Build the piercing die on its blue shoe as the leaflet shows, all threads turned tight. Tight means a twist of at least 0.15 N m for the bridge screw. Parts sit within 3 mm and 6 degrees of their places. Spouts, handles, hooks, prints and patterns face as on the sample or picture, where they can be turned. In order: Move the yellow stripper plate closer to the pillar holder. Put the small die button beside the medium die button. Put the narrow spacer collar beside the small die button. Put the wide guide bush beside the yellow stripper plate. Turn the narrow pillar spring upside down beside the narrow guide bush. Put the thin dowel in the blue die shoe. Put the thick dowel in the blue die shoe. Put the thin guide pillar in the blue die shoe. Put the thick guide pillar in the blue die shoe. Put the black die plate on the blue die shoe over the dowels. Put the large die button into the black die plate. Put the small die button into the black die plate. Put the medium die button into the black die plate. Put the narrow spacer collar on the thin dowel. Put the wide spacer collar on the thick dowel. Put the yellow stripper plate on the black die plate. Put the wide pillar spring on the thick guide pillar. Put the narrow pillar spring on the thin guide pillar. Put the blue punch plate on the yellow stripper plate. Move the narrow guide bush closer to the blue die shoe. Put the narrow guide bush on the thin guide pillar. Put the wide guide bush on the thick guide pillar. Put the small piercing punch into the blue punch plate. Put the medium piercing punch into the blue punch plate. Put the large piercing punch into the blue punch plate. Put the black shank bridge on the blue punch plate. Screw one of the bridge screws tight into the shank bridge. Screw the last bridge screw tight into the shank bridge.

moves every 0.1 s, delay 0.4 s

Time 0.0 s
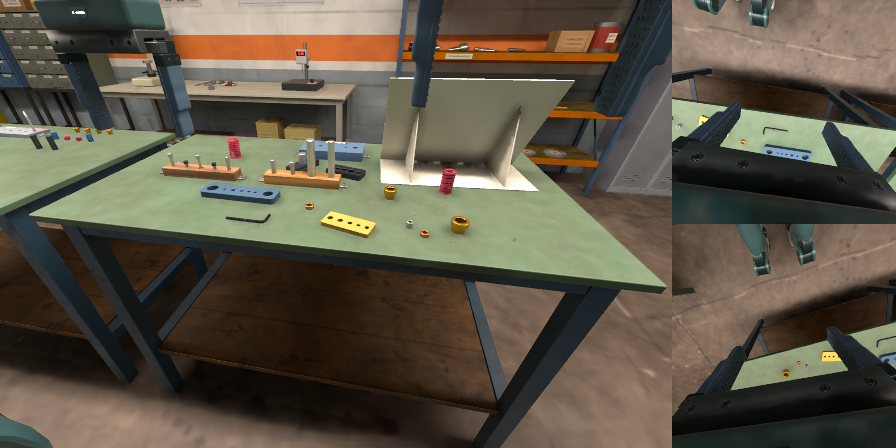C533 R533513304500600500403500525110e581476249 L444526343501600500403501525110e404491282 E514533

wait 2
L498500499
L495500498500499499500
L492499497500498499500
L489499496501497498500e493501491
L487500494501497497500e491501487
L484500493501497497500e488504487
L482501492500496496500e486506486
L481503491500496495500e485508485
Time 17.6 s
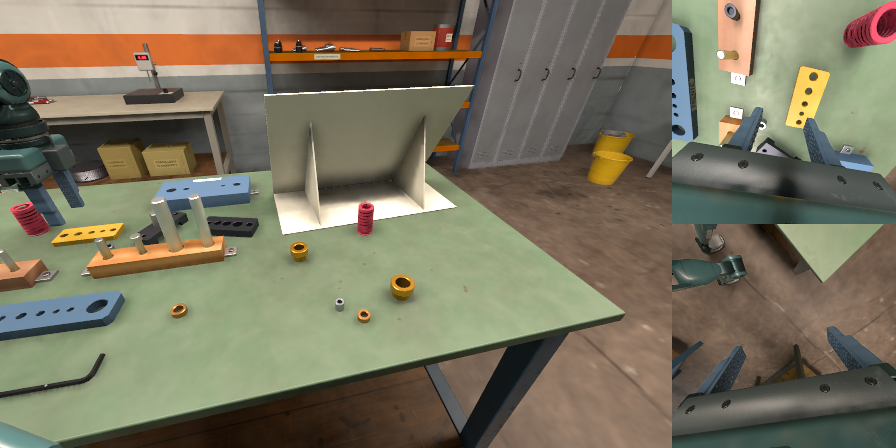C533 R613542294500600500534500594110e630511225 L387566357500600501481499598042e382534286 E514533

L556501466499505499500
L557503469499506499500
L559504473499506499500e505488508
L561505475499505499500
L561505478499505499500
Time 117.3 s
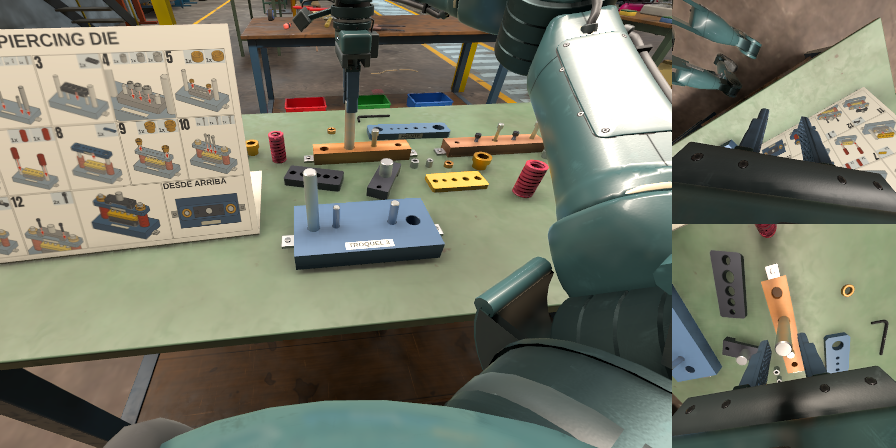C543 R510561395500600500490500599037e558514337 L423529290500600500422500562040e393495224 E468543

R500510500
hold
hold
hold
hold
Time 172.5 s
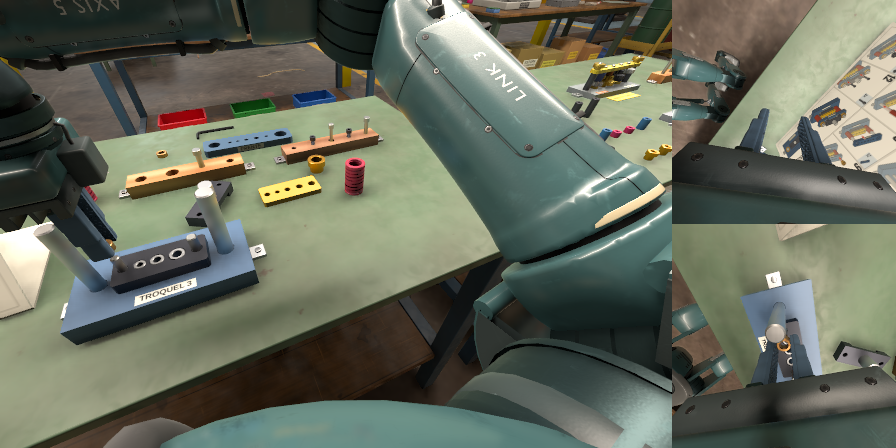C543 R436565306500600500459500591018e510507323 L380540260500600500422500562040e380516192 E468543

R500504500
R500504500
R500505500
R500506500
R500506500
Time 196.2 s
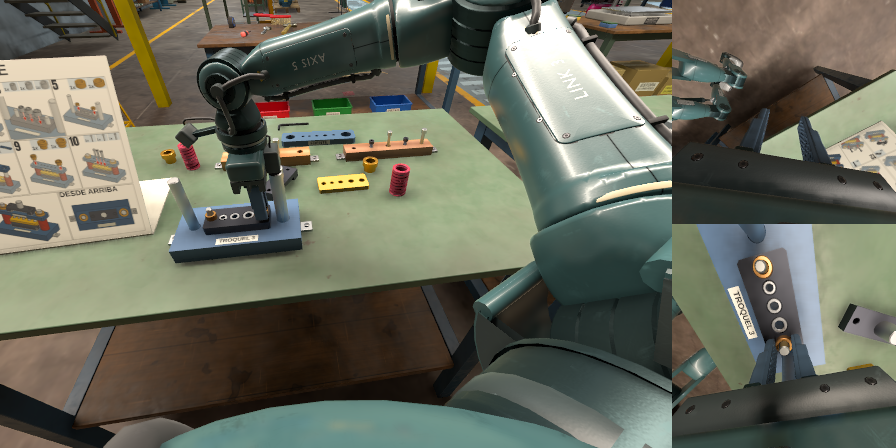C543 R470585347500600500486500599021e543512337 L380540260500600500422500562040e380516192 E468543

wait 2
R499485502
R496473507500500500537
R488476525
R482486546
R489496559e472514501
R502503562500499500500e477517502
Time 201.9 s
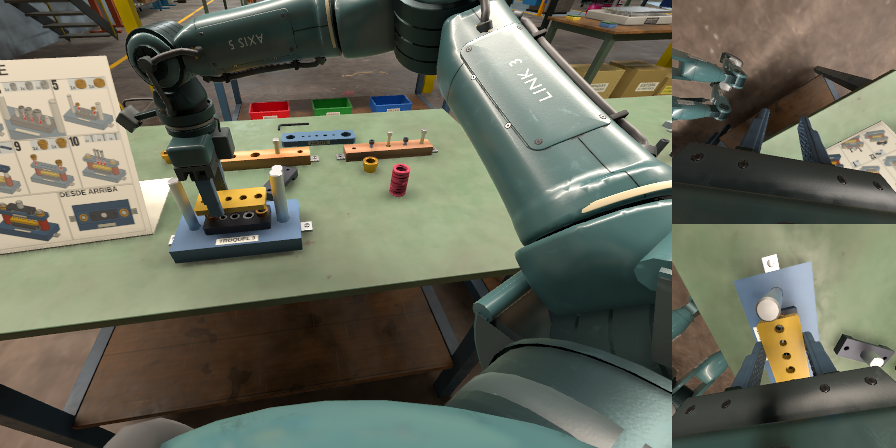C543 R454578344500600500484500599050e528511333 L380540260500600500422500562040e380516191 E468543

R500503500
R500505500
R501507499
R500506500
R500506500500500500500
hold
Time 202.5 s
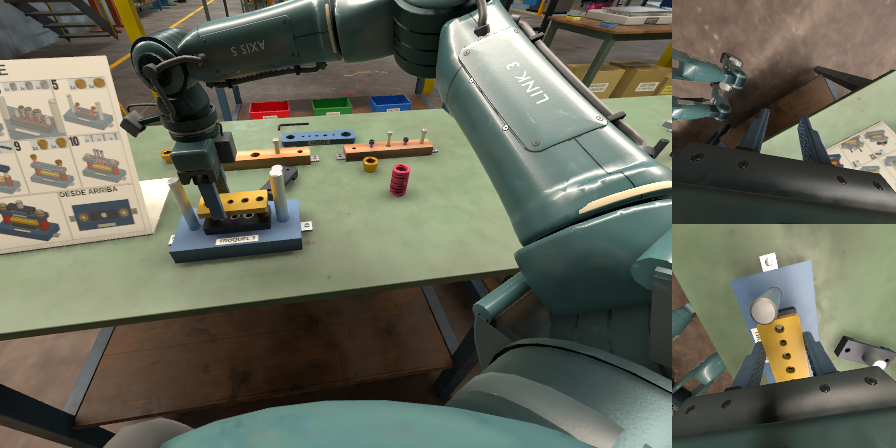C543 R454580345500600500484500599050e528512334 L380540260500600500422500562040e380516191 E468543

hold
R501508501
R501510501
R501510500
R501510499
hold
R501508500
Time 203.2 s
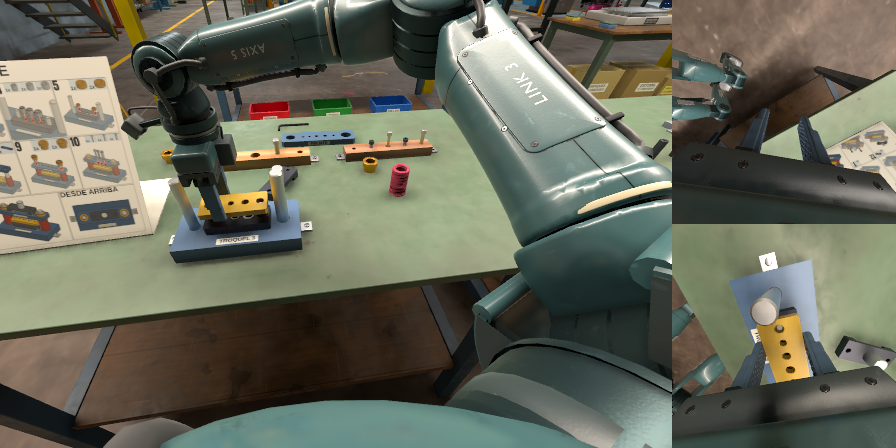C543 R454580345500600501485499599050e528512334 L379540260500600500422500562040e380516192 E468543

R501503500
hold
hold
R501507500
R501511500
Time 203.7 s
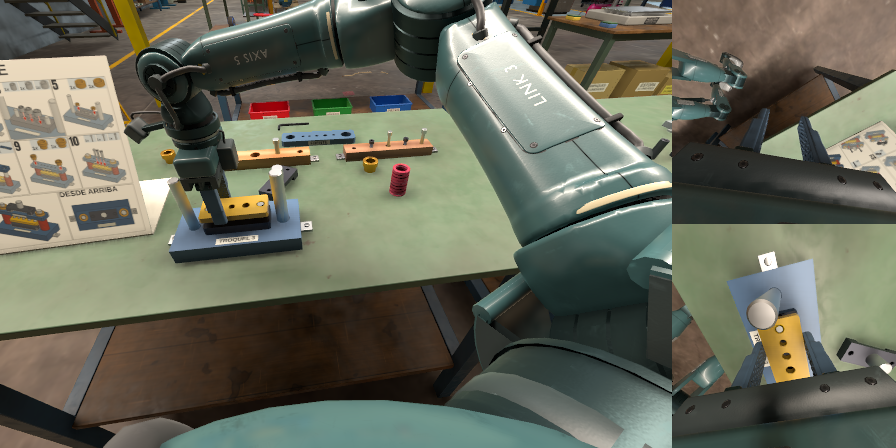C543 R454582345499600500485500599050e528513334 L380540260500600500422500562040e380516192 E468543

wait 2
R501509500
hold
R501508500
R501505500
R500502500500500499510
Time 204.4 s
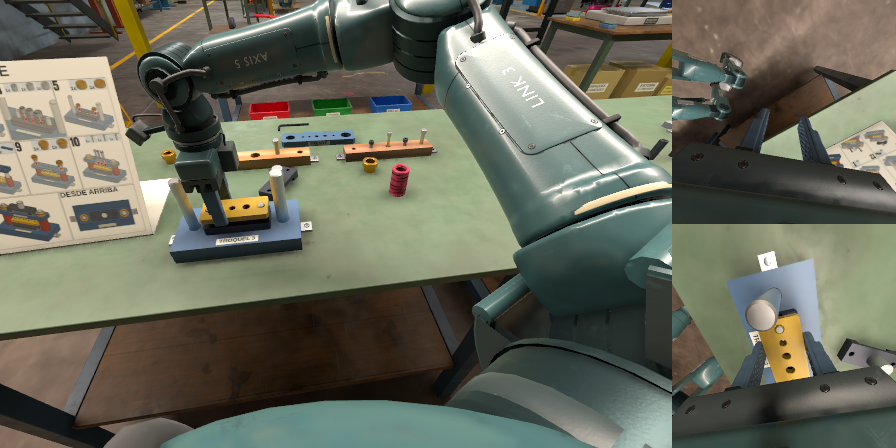C543 R454583345499600500485500599050e528513335 L380540260500600500422500562040e380516192 E468543

R500501500500500499508
hold
hold
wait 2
R500489506e500494497
R502478514500500500490e501492497
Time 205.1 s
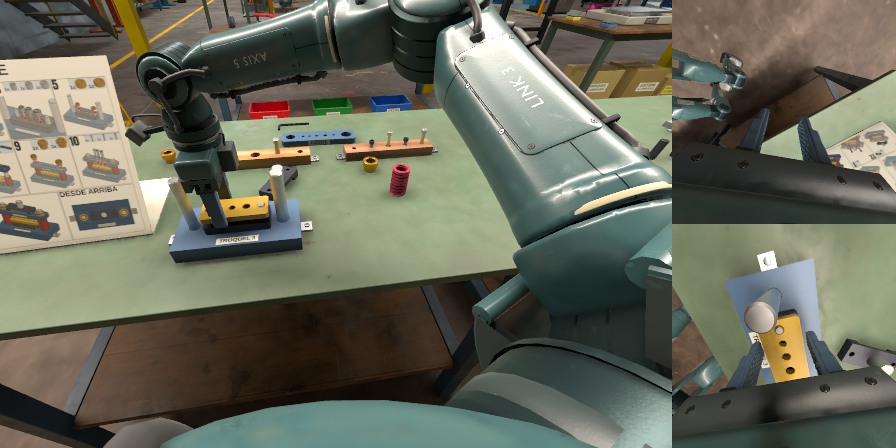C543 R454583345500600500485500599058e528513334 L380540260500600500422500562040e380516192 E468543

R510479531e506497501
R520487548e510504505
R531493554e516507507
R540495551
R547496545500500500500
R552498539
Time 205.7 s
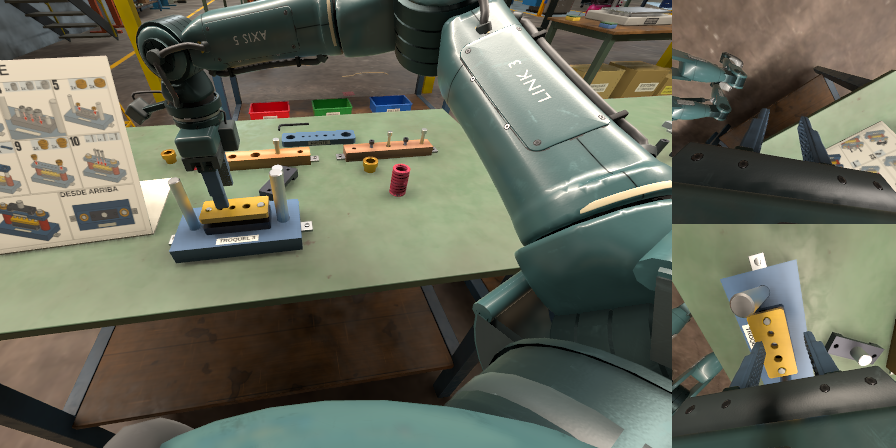C543 R457576355500600500485500599048e530512335 L380540260500600500422500562040e380516192 E468543

R556499532
R559499526
R562500519e544499499
R564501513
R565502504500501500500
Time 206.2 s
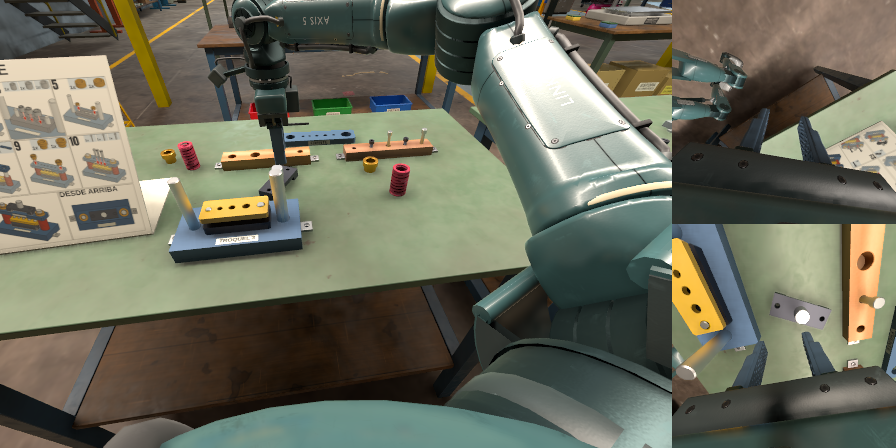C543 R482573380500600500485500599048e547515338 L380540260500600500422500562040e380516191 E468543

R564504496
R557506488499500499500
R548508483e546517484
R534510484
R521511487
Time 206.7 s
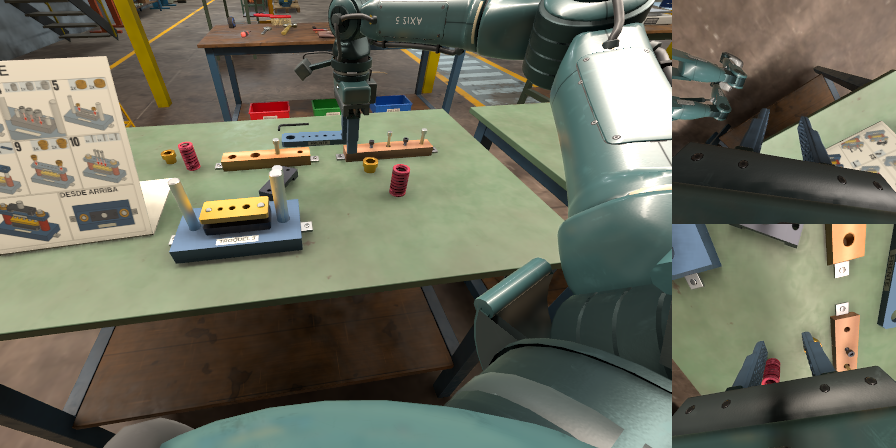C543 R517574387499600501485499599048e575518334 L380540260500600500422500562040e380516191 E468543

R509507493
R502502498500500500500
hold
R500500500
R500502500
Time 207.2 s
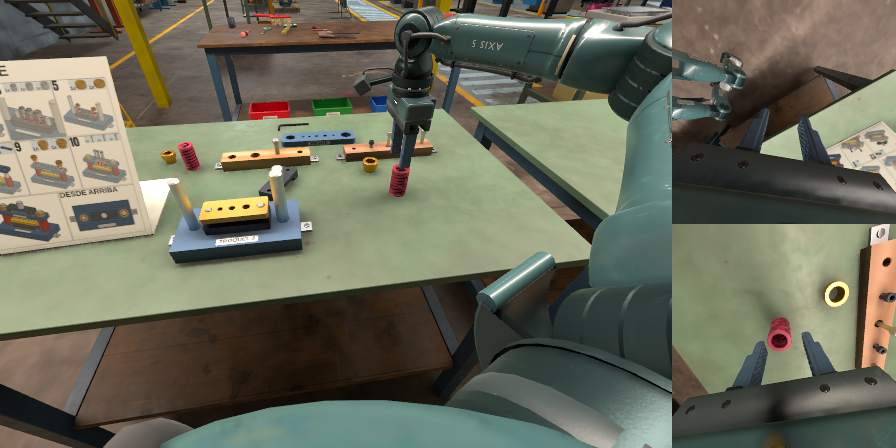C543 R537579380500600500485500599048e592524328 L380540260500600500422500562040e380516191 E468543

R500509499
R500516498
R500521498
R500521499500500500473
R500514500
hold
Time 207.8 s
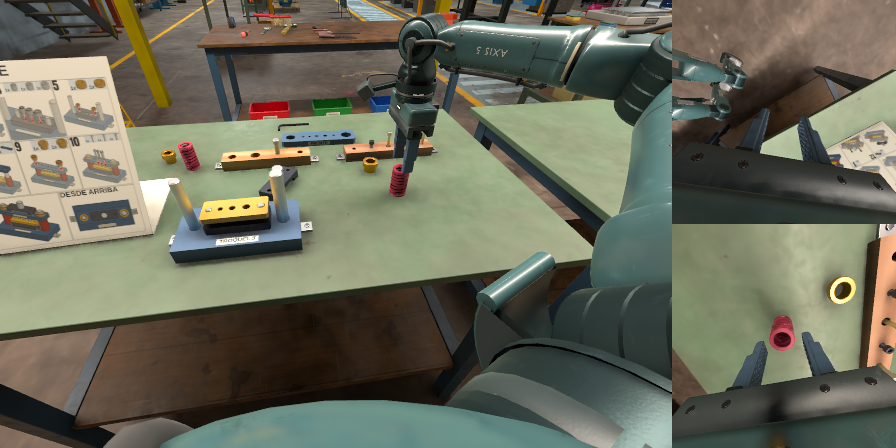C543 R537581380500600500485500599048e592526328 L380540260500600500422500562040e380516192 E468543

R500501500
hold
hold
hold
hold
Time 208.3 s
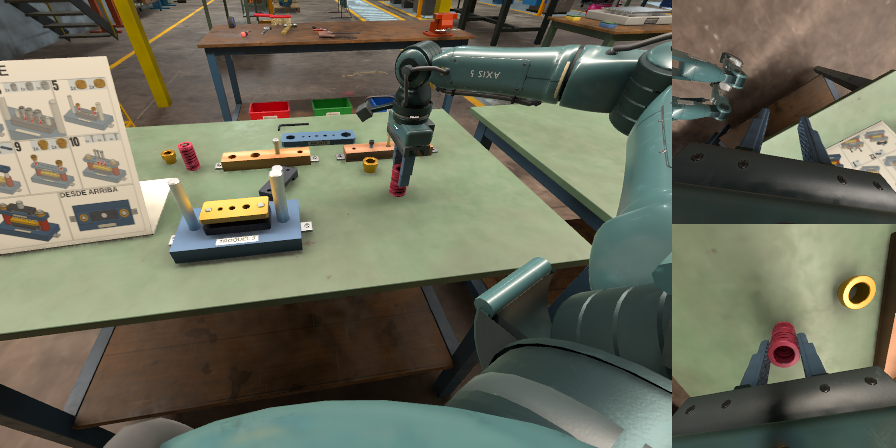C543 R537588379500600500485500599035e592527328 L380540260500600500422500562040e380516192 E468543

R500488500
R498473499
R490459495e495484499
R481452491
R470454485
R460461480
R454468476
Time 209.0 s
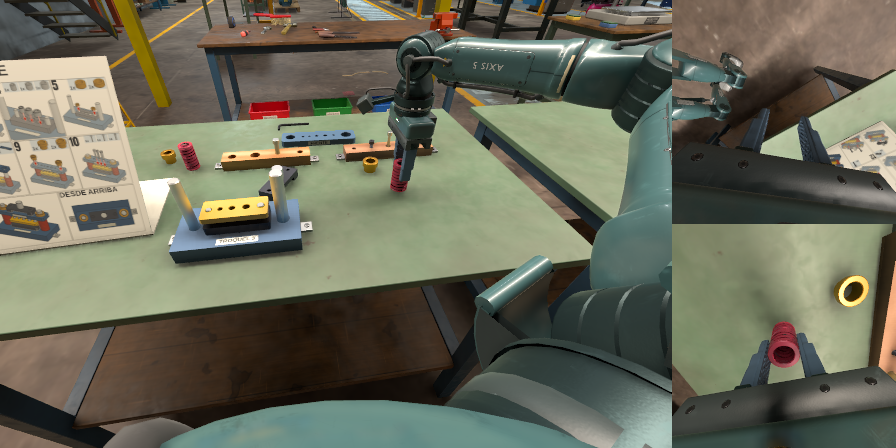C543 R535578378500600500485500599035e592524328 L379540260500600500422500562040e380516191 E468543

R452471475e471477505
R451475474e468477504
R450477474e466479503
R450479474e463481502
R450481474e461482500
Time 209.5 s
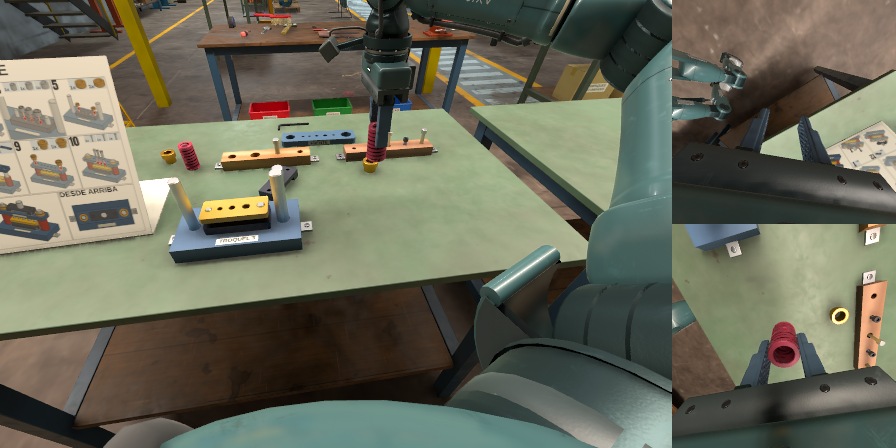C543 R514558367500600500485500599035e579512331 L380540260500600500422500562040e380516191 E468543

R454486475e463485498
R460491479
R473501486
R485510492
R494508497
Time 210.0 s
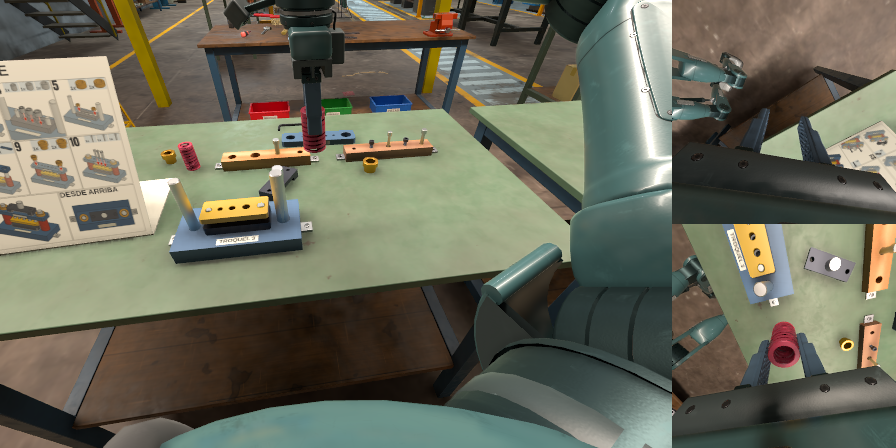C543 R489548354501600500485500599035e558502331 L380540260500600500422500562040e380516191 E468543

hold
hold
hold
hold
R500508502501500500500
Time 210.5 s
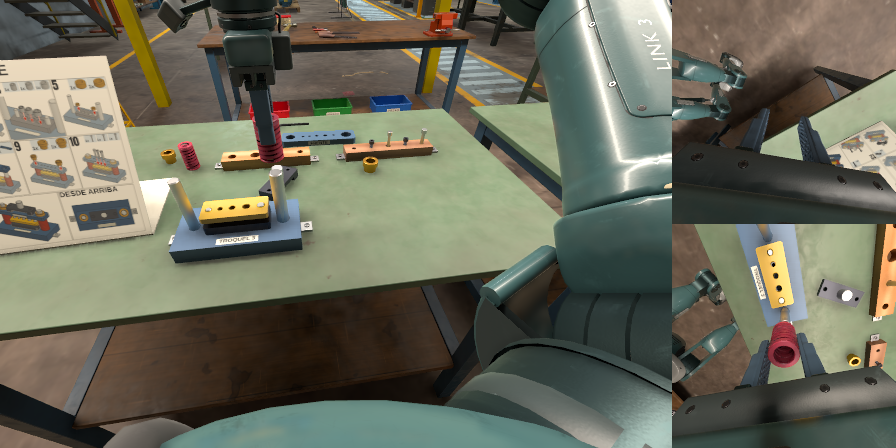C543 R478549348500600499485501599035e552501332 L380540260500600500422500562040e380516191 E468543

R499515503
R500514502
R500509500
R500506499
R500504500
R500504500
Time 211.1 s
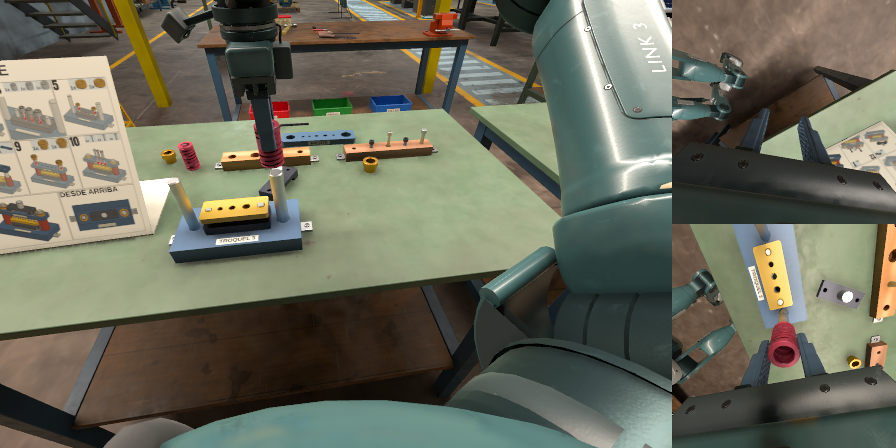C543 R478554349500600500485500599035e552503333 L380540260500600500422500562040e380516191 E468543

R500505500
hold
hold
R500500501
hold
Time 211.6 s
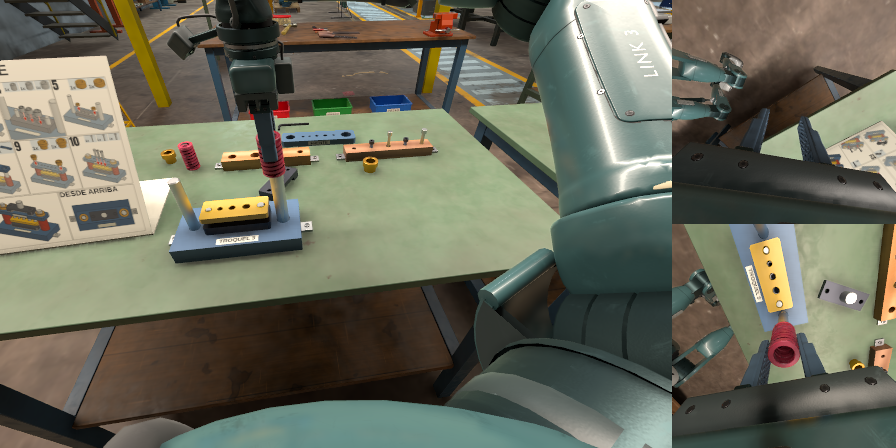C543 R478557349500600500485500599035e552504334 L380540260500600500422500562040e380516192 E468543

R500501501
R499508501
R499516501
R500525501
R500531501e501509504
R500533501e500509504
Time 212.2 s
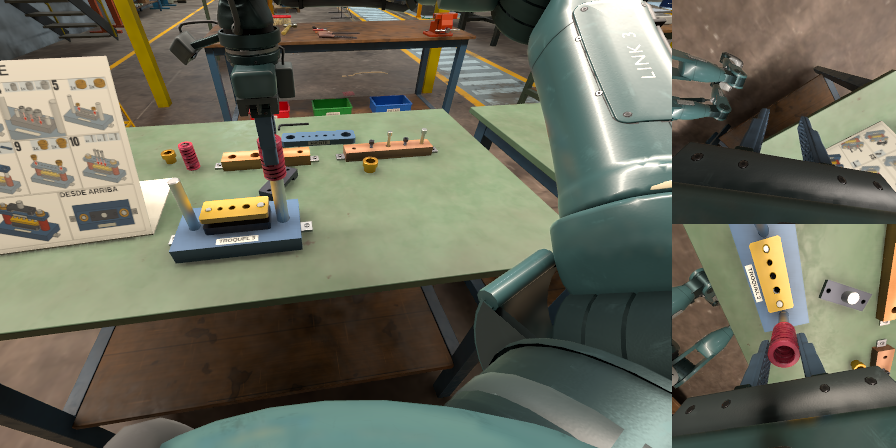C543 R478558349500600500485500599035e552505334 L380540260500600500422500562040e380516192 E468543

R499530501
R499525500
R499518501
R499511501
R499507501
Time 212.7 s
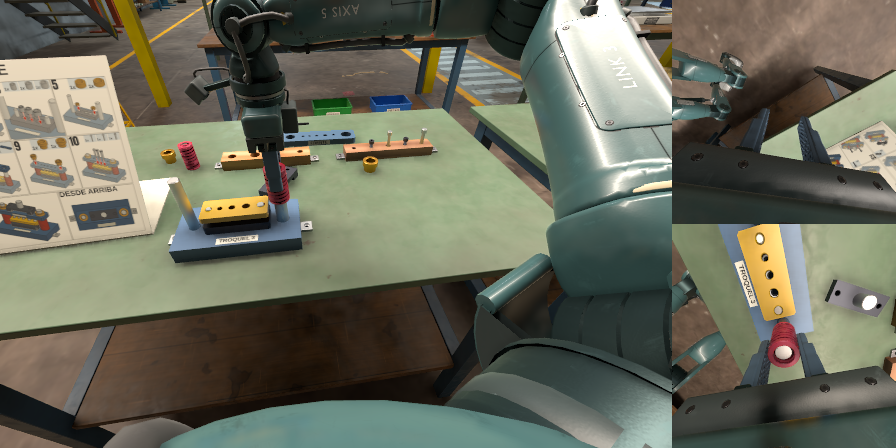C543 R478575349500600500485500599035e552510336 L380540260500600500422500562040e380516192 E468543

hold
hold
R500500500500500500500
hold
hold
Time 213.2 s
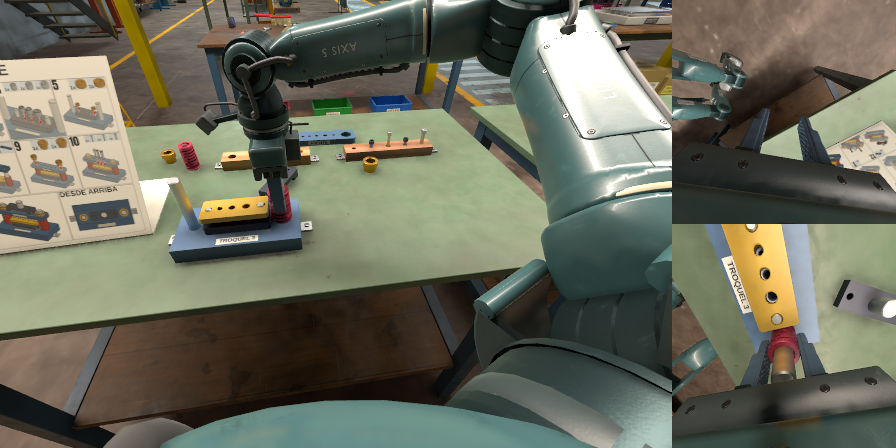C543 R478581349500600500485500599035e552513338 L380540260500600500422500562040e380516192 E468543

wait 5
R500500500500500500510
hold
R499500501
hold
hold
hold
hold
